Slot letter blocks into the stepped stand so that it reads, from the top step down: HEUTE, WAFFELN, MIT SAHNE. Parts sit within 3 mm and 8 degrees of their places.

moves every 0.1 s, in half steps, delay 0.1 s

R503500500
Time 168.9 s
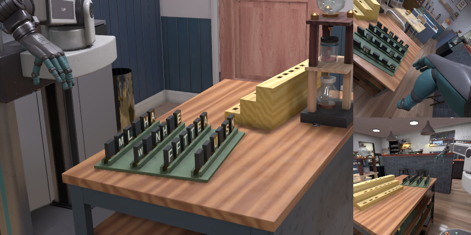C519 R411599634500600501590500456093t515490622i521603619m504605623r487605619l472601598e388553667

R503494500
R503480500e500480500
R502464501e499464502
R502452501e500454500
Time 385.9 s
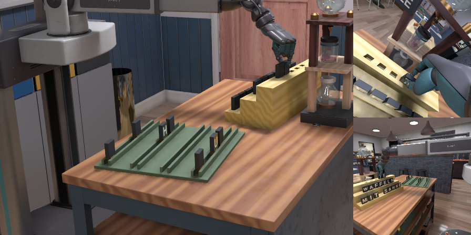C519 R584617724501600500579499439000t516538622i516562622m507532570r492529565l483531557e535565745

Ri500501500r500500499
Rt500499500r500500499
Rt500498499i500502500
Rt500493500i499505501m500500503r500500502l500500502
Rt500493500m500499506r500500503l499501505
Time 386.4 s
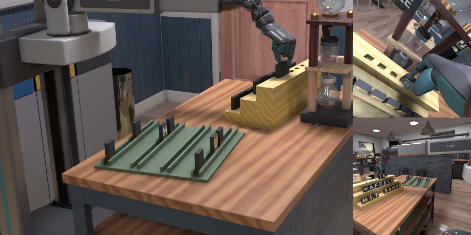C519 R584617724501600500579499439000t516536621i516564623m507532570r492529565l483531557e535565745

Ri500502500m500502510r499502509l500500505
Ri500499500m500502507l500500509
R500494497m500502505r499501506l500500505
R501484496t500497500i499500500m500501503r500501503l500501504
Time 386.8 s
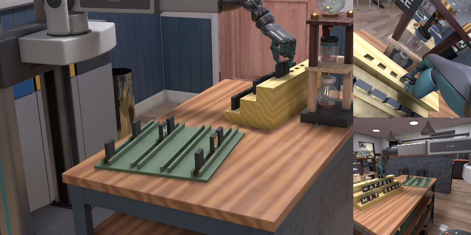C519 R584617724501600500579499439005t515530622i516567623m507534580r491530574l482531565e535565745

R497468491502504501500t500494500i500504500m499503506r500501503l500501502
R491452484502512501500t500493500i500506500l500501502
R477454467502530501500l500501504
R462474446503548502500r500500501
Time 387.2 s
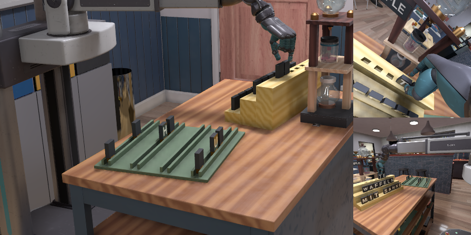C519 R582609722501600500575500434015t515524622i515571623m506536586r491531577l482532568e534558744

R448490425506568502500m500500501l500500502
R433498407509584501500l500500501
R424500399509592501500l500500501
R421500393509598501500
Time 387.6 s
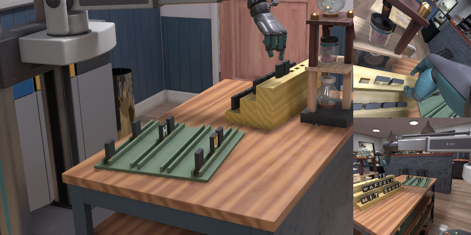C519 R570607706501600506532505406017t515522622i515572623m506537587r491531578l482532570e533556735

R422500392510600500500
R422502395509598497500
R421502393508598496500
R418500394506600495500
